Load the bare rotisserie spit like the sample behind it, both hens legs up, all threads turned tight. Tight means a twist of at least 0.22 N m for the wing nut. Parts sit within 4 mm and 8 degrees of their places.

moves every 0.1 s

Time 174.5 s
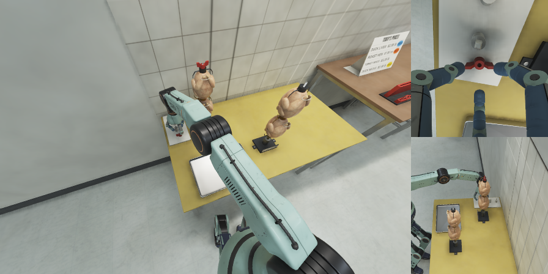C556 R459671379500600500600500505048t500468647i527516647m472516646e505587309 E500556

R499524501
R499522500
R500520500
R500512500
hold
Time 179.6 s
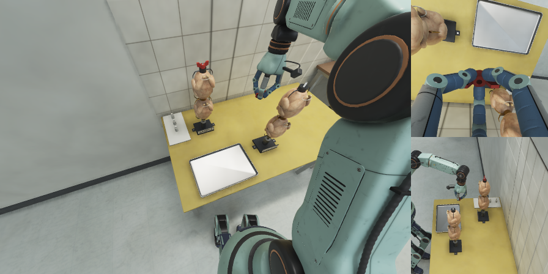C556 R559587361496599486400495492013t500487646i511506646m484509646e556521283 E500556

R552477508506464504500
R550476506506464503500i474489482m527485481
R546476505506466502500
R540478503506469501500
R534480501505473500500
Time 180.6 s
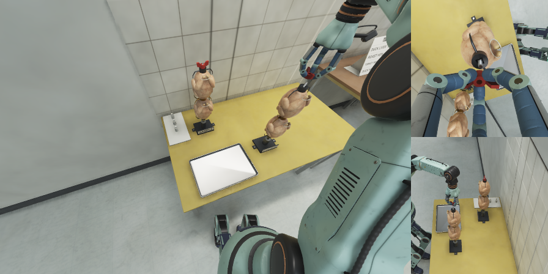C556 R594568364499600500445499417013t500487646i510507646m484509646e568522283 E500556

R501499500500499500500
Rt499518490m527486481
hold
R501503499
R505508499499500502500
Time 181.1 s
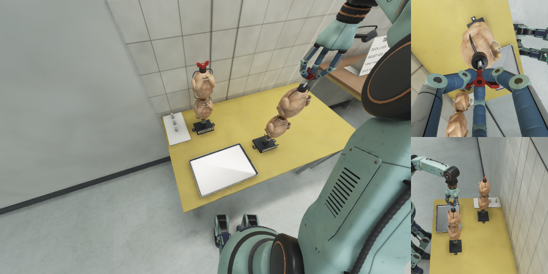C556 R595569364499600500446499416013t500487646i511507646m484509646e568522283 E500556

R506511499
R504511499499500501500
R501509499
R500509500
R500509500
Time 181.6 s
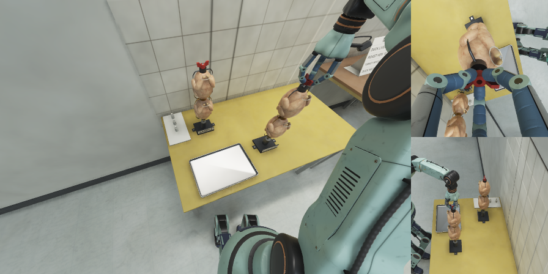C556 R596574363497600498446497416013t500487646i511507646m484509646e569522283 E500556

R500508500
R500506500500506500500
R500503499500518500500
R500502499500533500500
R500502499500546500500
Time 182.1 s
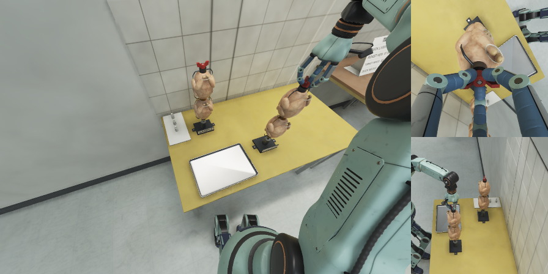C556 R596576363497600499420497440013t500487646i511506646m485510646e569522282 E500556

R499502499500554500500
R499502498500558500500
R499502499500559500500
R498502499500558500500
R498502500500558499500t499517490i473490482m527484481
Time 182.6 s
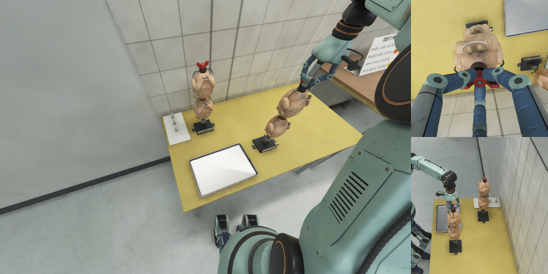C556 R595576362498600503409497542013t500487646i511506646m485510646e568519279 E500556

R498502500500559499500
R498502501500558500500
R498502501500558500500
R499502501500558500500
R499502502500558500500
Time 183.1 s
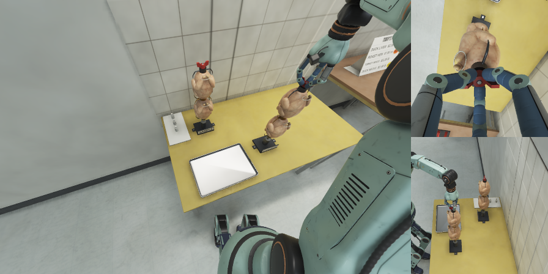C556 R595576363502600504495496600013t500487646i511506646m485509646e566518278 E500556

R499502502500558500500
R499502502500559500500
R500502502500559500500
R501502502500558499500
R501502502500559499500
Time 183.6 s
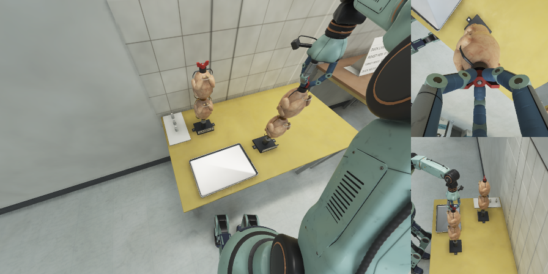C556 R595576364505600500587496550013t500487646i511507646m485509646e566520280 E500556

R501502502500558500500
R501502502500558500500
R502502502500558500500
R502502501500558500500
R502502500500559499500t499517491i473491483
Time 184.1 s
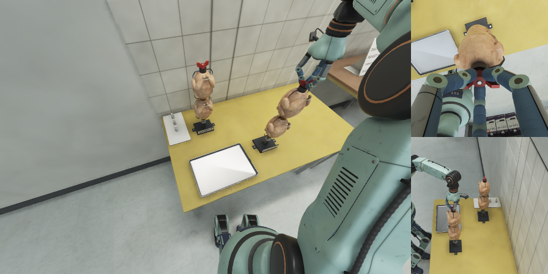C556 R595577364502600497584497446013t500487645i511507646m485509646e568522284 E500556

R502502500500558499500
R502502500500558500500
R502502500500559500500
R501502499500558500500
R501502499500545500500
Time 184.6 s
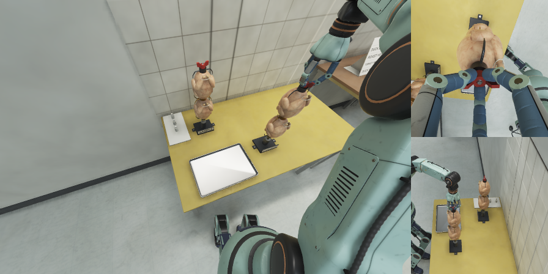C556 R596577364498600497494497400013t500487646i511507646m485509646e569523284 E500556

R501502499500522500500
R500502500
hold
R500502501499500500500
R500502500t499516491m527484480
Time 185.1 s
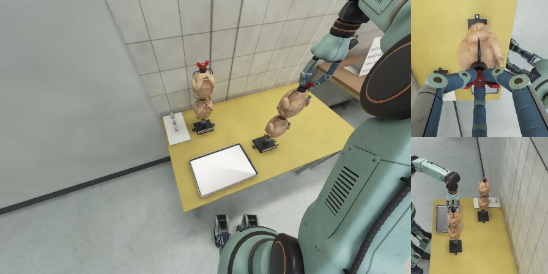C556 R596577364498600497484497401013t500487646i511507646m485509646e569523284 E500556

hold
Rt499511494i482493490m519489488
Rt500503499i495498498m505497498
Rt500498500i501501500m499501500
Rt500496500i503502500m498502500
Rt500493500i507504500m495503500
Rt500479500i520511499m483510499
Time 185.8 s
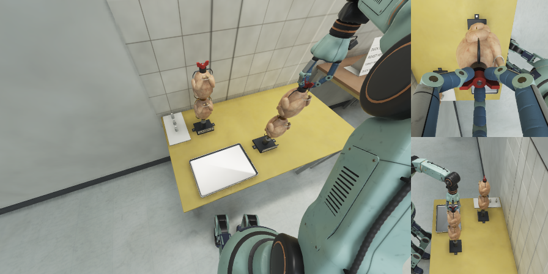C556 R596577364498600497483496401021t500483646i514509646m481511646e569523284 E500556

Rt500478501i522512500m481511500
Ri516509500m488506500
Ri507504500
hold
R499500500501496500500
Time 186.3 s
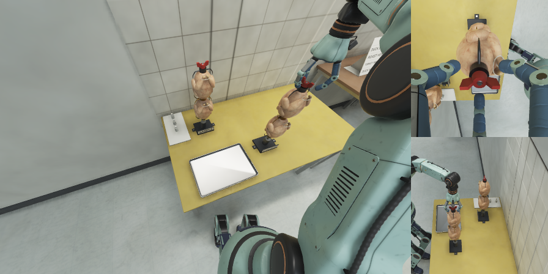C556 R596577364498600497484496401062t500461647i534520646m466520646e569523284 E500556

R498499499502484499500
R497499498503469498500
R498499499503457499500
R499500500501449500500
R500500500500446500500
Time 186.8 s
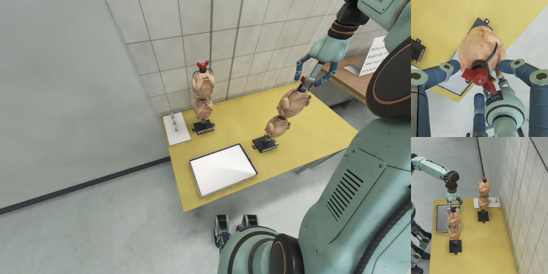C556 R595577363500600500554500416063t500461647i534520646m466520646e568521281 E500556

R500500500500445500500
R500500499500445501500
R501500500499445501500
R501500500499445500500
R500500500500445500500
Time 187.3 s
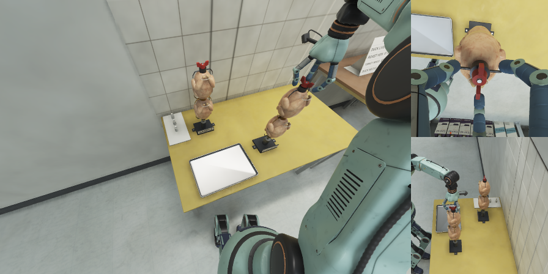C556 R595577363501600500600499504063t500461647i534520646m466520646e568521281 E500556

R500500500500445501500
R500500500500445501500
R500500500500445501500
R500500500500445500500
R500500500500445500500
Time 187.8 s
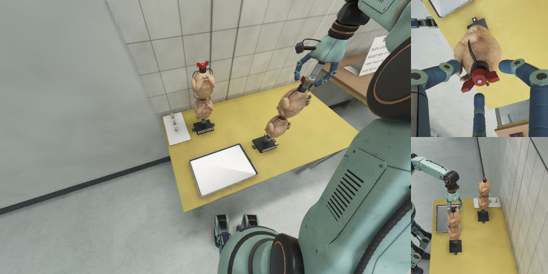C556 R595577363500600500556500583063t500461647i534520646m466520646e568520281 E500556

R500500500500445500500
R500500500499446500500
R500500500499446500500
R500500500500445501500
R500500500500445501500
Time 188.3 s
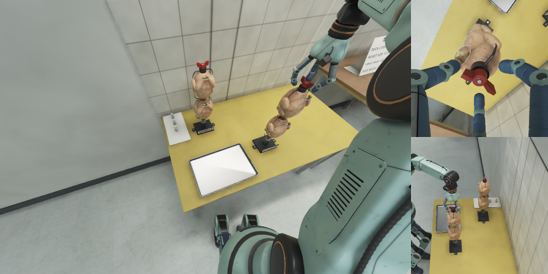C556 R595577363500600500446500584063t500461647i534520646m466520646e568521281 E500556

R500500500500445500500
R500500500500445500500
R500500500500446500500
R500500500500446500500
R499500500499445500500
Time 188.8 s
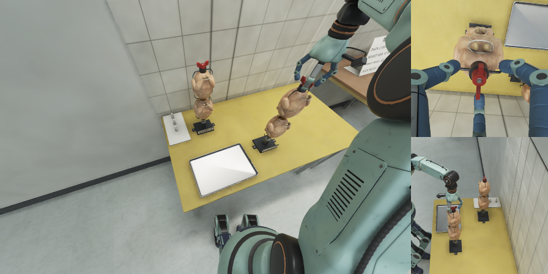C556 R595577363500600500400500497063t500461647i534520646m466520646e568520281 E500556

R498500499499452500500
R498500500500473500500
R500500500500492500500
hold
R500500500
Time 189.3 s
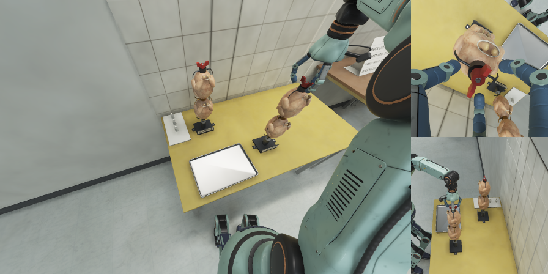C556 R595577363501600500407500463063t500461647i534520646m466520646e567521281 E500556

Rt500505500i496498500m504498500
R500498499501501501500
R500498499501502501500t500506500i496497500m504498500
Rt500506500i496497500m504498500
Rt500506500i496498500m504498500
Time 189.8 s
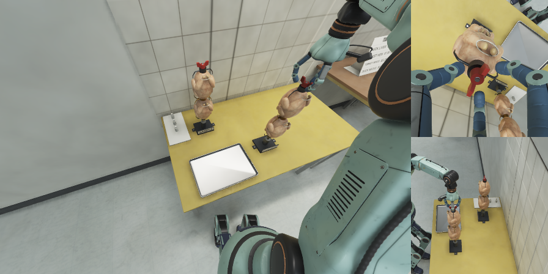C556 R595576363500600501406500465050t500469647i529517646m471517646e567520280 E500556

Rt500506500i496498500m504498500
Rt500506500i496498500m504498500
Rt500505500i496498500m504498500
Rt500505500i496498500m504498500
Rt500505500i496498500m504498500
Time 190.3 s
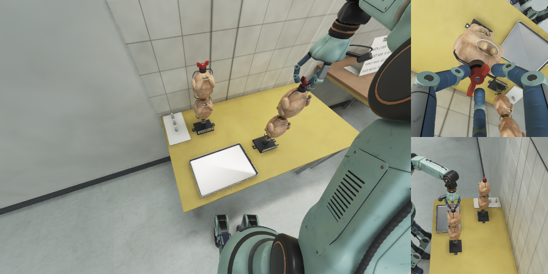C556 R595576363500600501406500465035t500477647i523514646m476514646e567520280 E500556

Rt500505500i496498500m504498500
Rt500505500i496498500m504498500
Rt500505500i496497500m504498500
Rt500505500i496497500m504498500
Rt500506500i496497500m504498500
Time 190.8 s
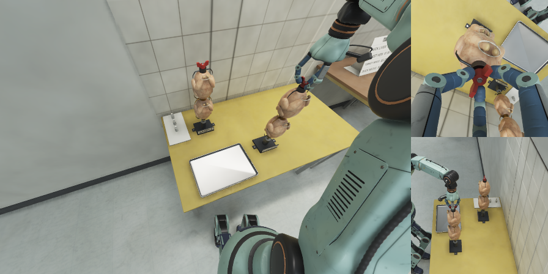C556 R595576363500600501406500465023t500484647i518511647m482511646e567520280 E500556

Rt500501499i496497500m504497500
Rt500500499i495497500m499500500
R500500500i495496499
Ri494496500
Ri494496499
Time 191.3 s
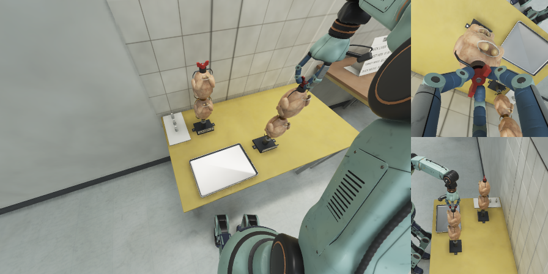C556 R595576363500600500406500465021t500483647i514509648m481511647e567520280 E500556

Ri494496499
R500502500t500503498i496496497m502498499
R500503500500507500500t500515493i483489489m516490492
R500502501499529500500t500525486i472482477m528483481
R500501502499549500500t500530481i467479470m531482476
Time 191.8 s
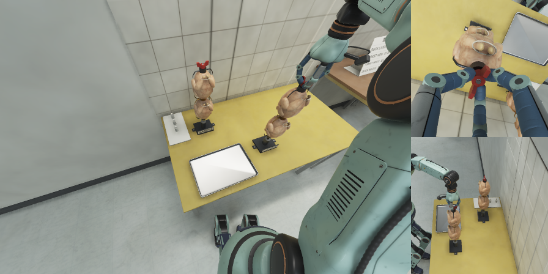C556 R595577363500600500400500494014t500485646i510508646m486509645e567520281 E500556

R500501502500556500500t500526484i470480474m526484480
R500501502500557500500t500527482i468479471m527482478
R501501501500557500500t500527482i468478471
R501501502500557500500m527481478
R501501501500557500500
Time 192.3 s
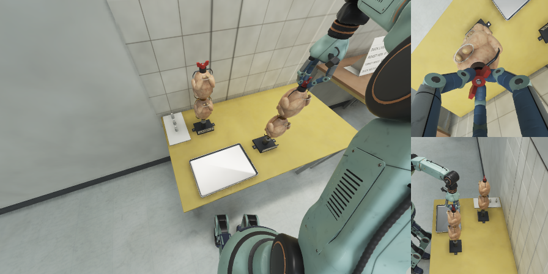C556 R595577364499600500447499585013t500486646i510508646m487509644e568521281 E500556

R501501501500558499500
R502501501500557499500
R502501500500557500500
R502501500500558500500
R502501499499558500500
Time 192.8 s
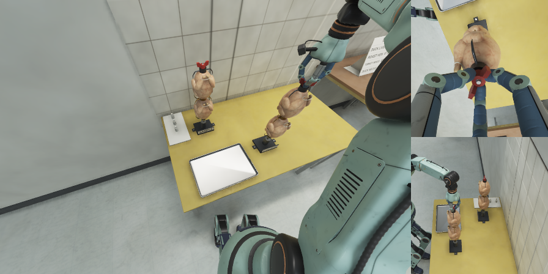C556 R596577364500600500551500586013t500486646i510508646m487509644e568521282 E500556

R502501499499557500500t500527483i469477471m527481478
R501501499500557499500
R501501499500557499500
R500501499500557500500
R500501498500558500500
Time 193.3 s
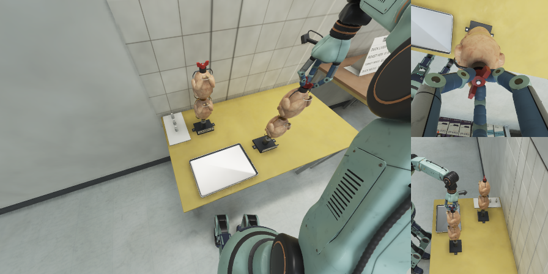C556 R596577363499600500600501506013t500485646i510508646m486509644e568521281 E500556

R500501498500558499500
R499501498499558499500
R498501499499557500500i470476472m527480478
R499501499500556500500
R499501499500557500500
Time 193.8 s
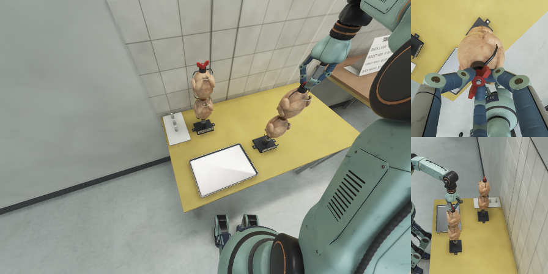C556 R596577363500600501551501414013t500485646i510508646m486509644e568520280 E500556

R498501499499557500500
R498501500499550500500
R499501500500528500500
R499501500500509500500
hold
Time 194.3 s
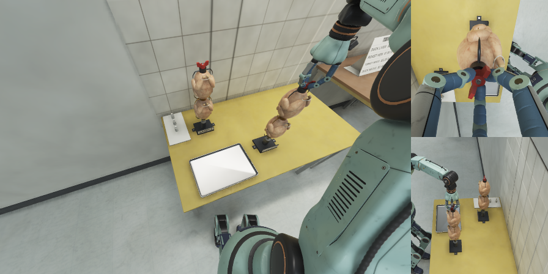C556 R595577362499600501485501401013t500485646i510508646m486509644e567520280 E500556

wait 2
Rt500524485i473479476m523483482
Rt500511495i488490492m510492494
Rt500499500i501500500m499500500
Rt500497500i502501500m498501500
Rt500496500i504502500m496502500
Rt500486500i516508500m486508501
Rt500475499i525513499m477512501
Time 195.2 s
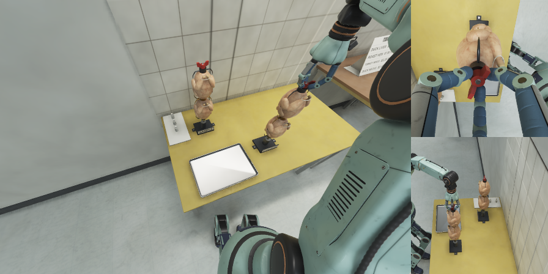C556 R595577362499600500485500401026t500478646i516511646m481512645e568520280 E500556

Rt500481500i519510500m484508501
Rt500491500i510505500m493504501
hold
R500499500500499500500
R500498501500489500500
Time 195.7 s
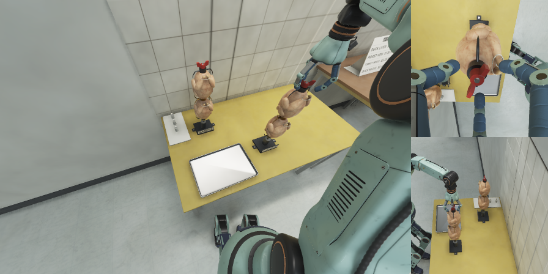C556 R595577362499600500486500401063t500460646i534520646m466520647e568520280 E500556

R500498501500475500500
R500498501500461500500
R500499501500451500500
R500500500500446500500
R500500500500446500500
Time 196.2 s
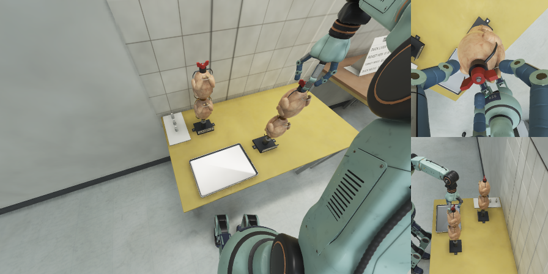C556 R595577363500600500557500418062t500460646i534520646m467520647e568520281 E500556

R500499500500445501500
R500500500500445501500
R500500500501446500500
R500500500501445500500
R500500500500445501500
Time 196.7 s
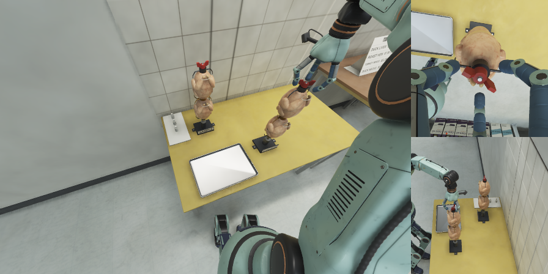C556 R595576363500600501600500509062t500460646i534520646m467520647e567520280 E500556

R500500500500446501500
R500500500500445500500
R500500500500444500500
R500500500500445500500
R500500500500445500500
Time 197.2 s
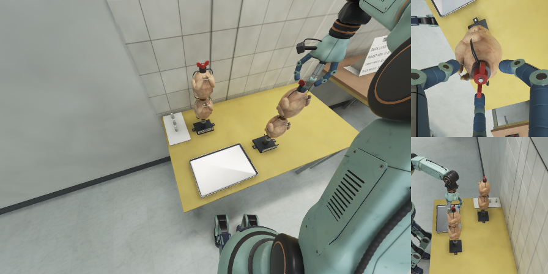C556 R595576363500600500543500591062t500460646i534520646m467520647e568520281 E500556

R500500500500446501500
R500500500500445501500
R500500500500445500500
R500500500500444500500
R500500500500445500500
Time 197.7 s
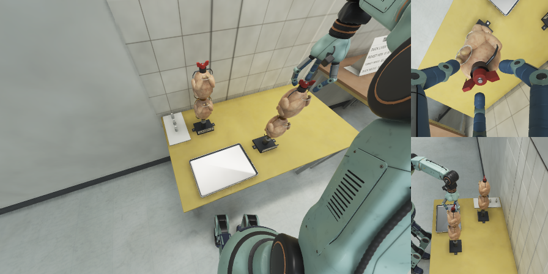C556 R595576363500600500443500582062t500460646i534520646m467520647e568520281 E500556

R500500500500445500500
R500500500500445501500
R500500500500445501500
R500500501501445500500
R500500502501447500500
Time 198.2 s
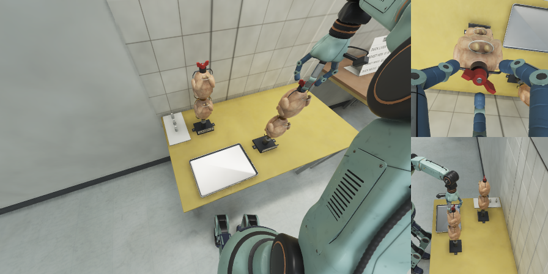C556 R595576363500600500400500493062t500460646i534520646m467520647e568520281 E500556

R500500501500464500500
R500500500500486500500
R500500500
hold
Rt500503500i497498500m503498500
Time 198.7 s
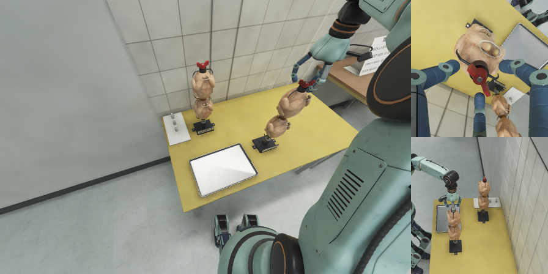C556 R595576363500600500408500461062t500460646i534520646m467520647e568521281 E500556

R500500501500501500500t500504500i496497500m504497500
R501501502t500504500m504497500
R501501502499501500500t500504500i496497500m504497500
R500500501t500504500i496498500m505497500
Rt500504500i496498500
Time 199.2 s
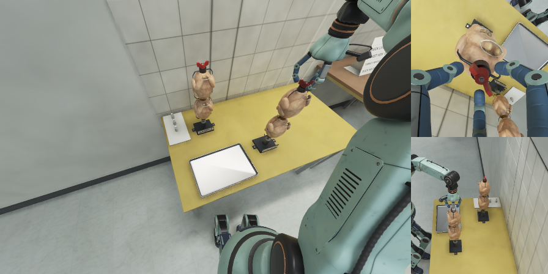C556 R595577364500600499407499462048t500467646i528516646m473515647e568521282 E500556

Rt500504500i496498500m505498500
Rt500504500i496498500m505498500
Rt500504500i496498500m505497500
Rt500504500i496498500m504497500
Rt500504500i496498500m504497500
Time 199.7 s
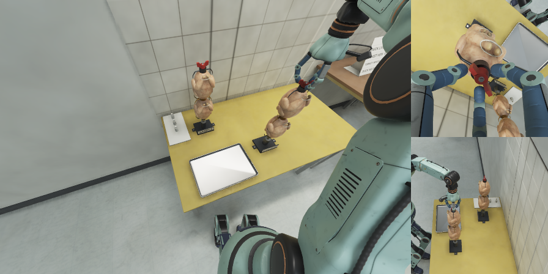C556 R595577364500600499407499462036t500473646i523513646m479512647e568521282 E500556

Rt500504500i496498500m505497500
Rt500504500i496498500m505497500
Rt500504500i496497500m505497500
Rt500504500i496497500m505497500
Rt500504500i496497500m505497500
